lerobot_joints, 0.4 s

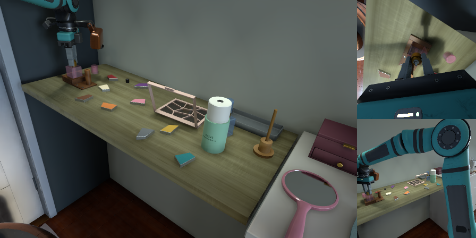R joints -37 6 99 0 75 80, 583 387 84, 0 0 -100, 69 73 0, 26. Camera 176 -579 409, 64 58 -50, 70 -71 7
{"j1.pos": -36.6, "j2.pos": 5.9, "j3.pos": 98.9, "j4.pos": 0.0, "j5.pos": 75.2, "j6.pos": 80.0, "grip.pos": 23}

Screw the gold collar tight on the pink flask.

{"j1.pos": -36.6, "j2.pos": 6.0, "j3.pos": 99.1, "j4.pos": 0.1, "j5.pos": 75.0, "j6.pos": 135.6, "grip.pos": 0}
